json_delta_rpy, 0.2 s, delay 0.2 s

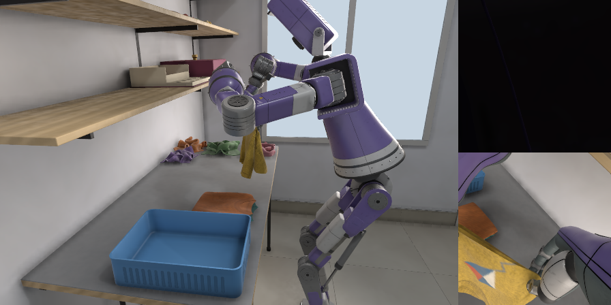R 360 -32 306, -16 -6 -98, 92 35 -17, 3, tips 14 41 122, 20 59 125, 4 59 125, -12 54 122. L 305 112 306, 1 0 -100, 94 35 0, 2, tips 18 -41 123, 20 -59 125, 4 -57 125, -12 -53 122. Base. Camera 105 1179 569, 26 -91 -32, -96 -26 -3

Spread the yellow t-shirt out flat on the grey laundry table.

{"right": {"grip": 0.00, "index": {"index_x": 0.3, "index_y": -1.0, "index_z": 0.2}}, "left": {"grip": 0.00}, "base": {"forward": -7.0, "left": 33.8, "turn_left": -2.1}}
